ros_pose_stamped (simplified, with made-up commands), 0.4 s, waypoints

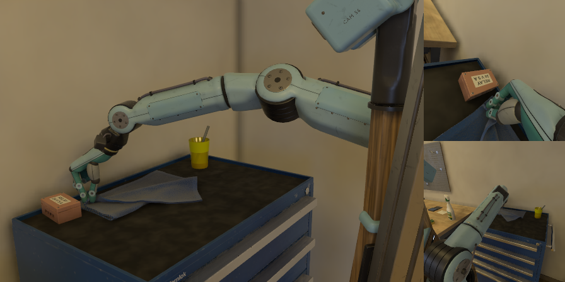R 661 693 28, -1 0 -100, 30 95 0, 0, tips 16 37 126, 25 50 126, 5 49 124, -10 43 56, -22 42 51. Camera -412 508 449, 96 -12 -26, -13 -99 -1
pose: {position: {x: 0.6606, y: 0.6926, z: 0.0284}, orientation: {x: -0.152, y: -0.988, z: 0.000, w: 0.003}}
gripper: {position: 0.0000}
thumb: {thumb_x: 0.0162, thumb_y: 0.0371, thumb_z: 0.1259}
index: {index_x: 0.0246, index_y: 0.0497, index_z: 0.1256}
middle: {middle_x: 0.0054, middle_y: 0.0485, middle_z: 0.1244}
ring: {ring_x: -0.0105, ring_y: 0.0426, ring_z: 0.0558}
little: {little_x: -0.0218, little_y: 0.0415, little_z: 0.0508}

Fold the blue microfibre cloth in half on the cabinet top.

gripper: {position: 0.0190}
thumb: {thumb_x: 0.0148, thumb_y: 0.0279, thumb_z: 0.1240}
index: {index_x: 0.0245, index_y: 0.0659, index_z: 0.1258}
middle: {middle_x: 0.0063, middle_y: 0.0662, middle_z: 0.1251}
ring: {ring_x: -0.0105, ring_y: 0.0406, ring_z: 0.0617}
little: {little_x: -0.0208, little_y: 0.0394, little_z: 0.0564}
